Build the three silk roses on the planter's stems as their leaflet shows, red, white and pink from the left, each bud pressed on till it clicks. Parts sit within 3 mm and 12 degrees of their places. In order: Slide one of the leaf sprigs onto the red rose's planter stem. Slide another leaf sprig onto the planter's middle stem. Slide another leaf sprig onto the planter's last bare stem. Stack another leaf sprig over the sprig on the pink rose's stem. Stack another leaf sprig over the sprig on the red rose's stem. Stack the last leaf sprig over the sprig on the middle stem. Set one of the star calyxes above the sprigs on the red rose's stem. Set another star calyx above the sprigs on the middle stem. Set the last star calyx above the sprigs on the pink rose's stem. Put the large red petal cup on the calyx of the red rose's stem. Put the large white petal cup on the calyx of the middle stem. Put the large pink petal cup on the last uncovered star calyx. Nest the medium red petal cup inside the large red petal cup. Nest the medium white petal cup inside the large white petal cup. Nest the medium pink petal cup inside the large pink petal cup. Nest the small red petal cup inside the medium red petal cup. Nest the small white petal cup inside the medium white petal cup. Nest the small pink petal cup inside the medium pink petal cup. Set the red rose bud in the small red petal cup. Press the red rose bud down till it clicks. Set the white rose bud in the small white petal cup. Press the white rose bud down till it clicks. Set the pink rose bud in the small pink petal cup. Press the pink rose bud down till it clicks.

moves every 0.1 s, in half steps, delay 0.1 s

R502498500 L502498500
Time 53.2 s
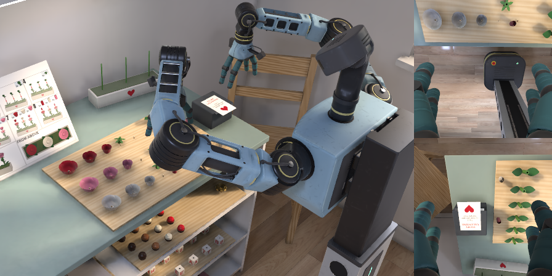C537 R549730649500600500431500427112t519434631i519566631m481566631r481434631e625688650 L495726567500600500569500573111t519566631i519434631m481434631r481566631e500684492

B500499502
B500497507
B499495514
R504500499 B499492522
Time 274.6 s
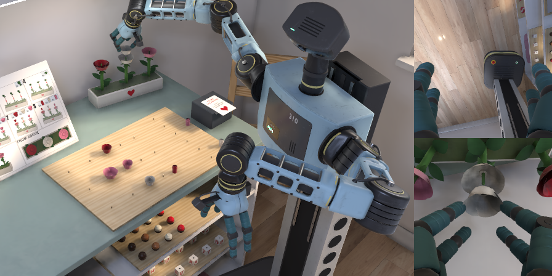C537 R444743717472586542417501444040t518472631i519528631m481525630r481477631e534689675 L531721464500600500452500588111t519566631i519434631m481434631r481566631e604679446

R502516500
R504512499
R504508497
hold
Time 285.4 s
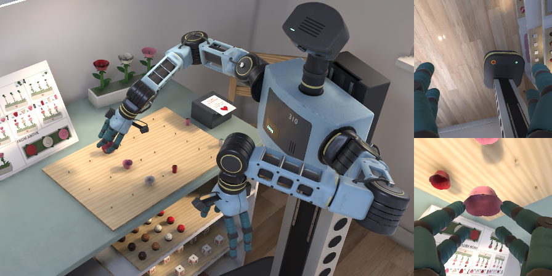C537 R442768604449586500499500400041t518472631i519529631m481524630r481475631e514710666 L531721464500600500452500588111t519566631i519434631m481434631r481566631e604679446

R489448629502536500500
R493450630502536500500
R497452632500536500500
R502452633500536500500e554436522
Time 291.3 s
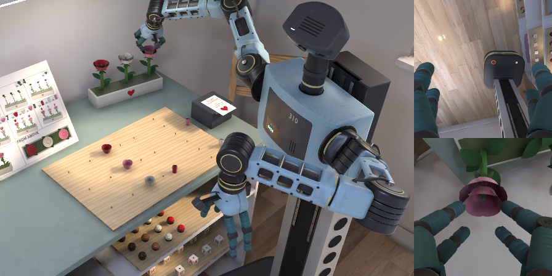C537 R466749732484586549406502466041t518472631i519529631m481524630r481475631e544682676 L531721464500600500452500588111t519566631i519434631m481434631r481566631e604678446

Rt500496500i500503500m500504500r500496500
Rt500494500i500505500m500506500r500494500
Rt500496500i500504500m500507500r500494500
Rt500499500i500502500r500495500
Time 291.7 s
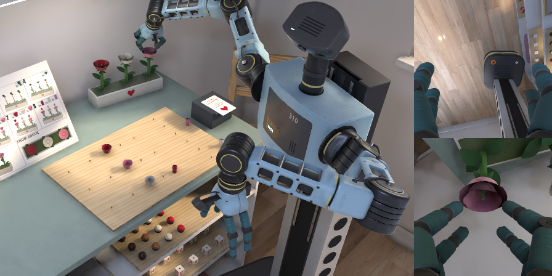C537 R466749732484586549406502466047t518468631i519531631m481527630r481472631e544682676 L531721464500600500452500588111t519566631i519434631m481434631r481566631e604678446

Rm500504501
hold
hold
R501490492500498500500
R497480480500496500500
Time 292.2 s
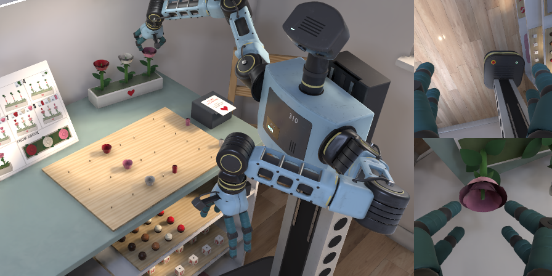C537 R466749732484586549406502466050t518467631i519533631m481533631r481467631e544682676 L531721464500600500452500588111t519566631i519434631m481434631r481566631e604678446

R489470453500488500500
R479466426500480500500
R469470401500474500500
R459476387500470500500
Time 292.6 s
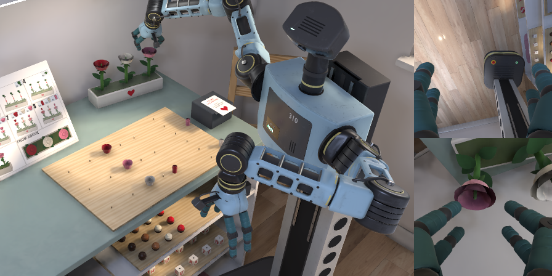C537 R463744724480586548409502459050t518467631i519533631m481533631r481467631e546678675 L531721464500600500452500588111t519566631i519434631m481434631r481566631e604678446

R452486380498468500500
R447492376498466500500
R447498374498464500500e480514501
R447502372498464500500e474516500
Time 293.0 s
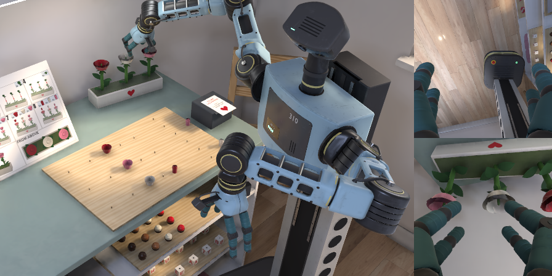C537 R455742704472586543418502443050t518467631i519533631m481533631r481467631e544678675 L531721464500600500452500588111t519566631i519434631m481434631r481566631e604678446

R449506374498466502500e470522500
R453512374498466502500
R457516373498466500500
R463520372498466500500
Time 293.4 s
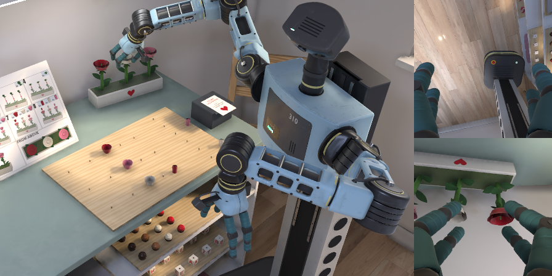C537 R446743686465586537429501430050t518467631i519533631m481533631r481467631e540680675 L531721464500600500452500588111t519566631i519434631m481434631r481566631e604679446

R469526371498466500500
R475530370498464500500
R482534369498464500500
R491538370498466500500
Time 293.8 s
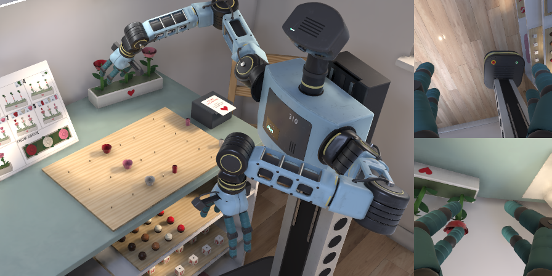C537 R440748664459586529444501417050t518467631i519533631m481533631r481467631e533685674 L531721464500600500452500588111t519566631i519434631m481434631r481566631e604679446

R499544371498466500500
R505550374498466500500
R512556379498466500500
R515564384498466500500
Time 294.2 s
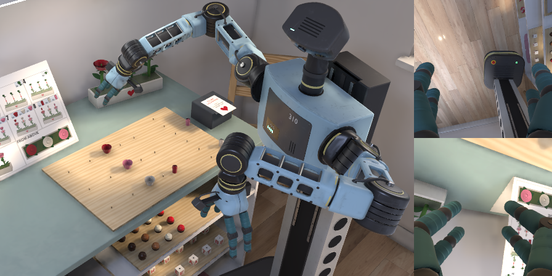C537 R438755642454586520461501408050t518467631i519533631m481533631r481467631e526692673 L531721464500600500452500588111t519566631i519434631m481434631r481566631e604679446

R516574392498466500500
R516584405498466500500
R515588425498470500500
R512584446498476500500
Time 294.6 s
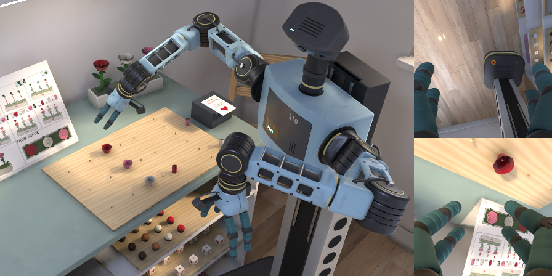C537 R439767624451587511480501402050t518467631i519533631m481533631r481467631e520701670 L531721464500600500452500588111t519566631i519434631m481434631r481566631e604679446

R507564469
R506542485498492500500
R503522495
hold
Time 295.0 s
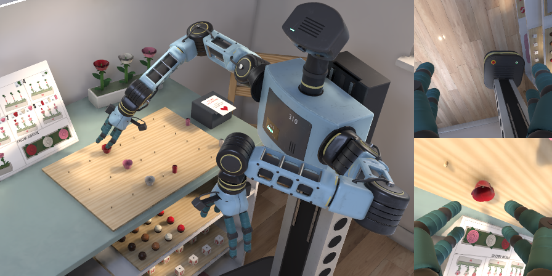C537 R441779617450587505490500400050t518467631i519533631m481533631r481467631e517707668 L531721464500600500452500588111t519566631i519434631m481434631r481566631e604679446

R502502500
hold
hold
R496504501t500502500i500497500m500497500r500503500
R490512501
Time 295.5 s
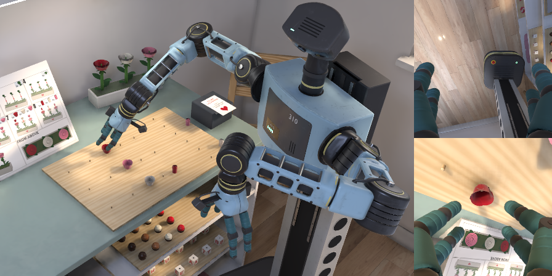C537 R441780616450587504491499400050t518467631i519533631m481533631r481467631e517708668 L531721464500600500452500588111t519566631i519434631m481434631r481566631e604679446

R484522502r500502500
R484526502t500503499i500497499m500497499r500503499
R488524500i500497499m500497499r500503499
R494518501r500503500
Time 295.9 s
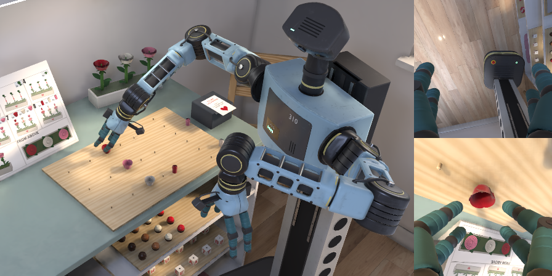C537 R438784617450587504491499400044t519470631i519530631m481529631r481470630e515711667 L531721464500600500452500588111t519566631i519434631m481434631r481566631e604679446

R500510500t500501500i500498500m500498500
Rt500501500i500498500m500498500
Rr500501500
Ri500501501m500501501r500499501
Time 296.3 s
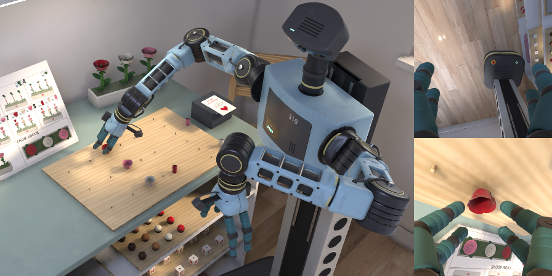C537 R437786617450587504491499400039t519471631i519527631m481527631r481473631e515712666 L531721464500600500452500588111t519566631i519434631m481434631r481566631e604679446

hold
Rr500499500
Rt500511501i500489500m500495500r500511500
hold
Rt500505500i500494500m500494500r500505500
Ri500500499m500494500r500504500
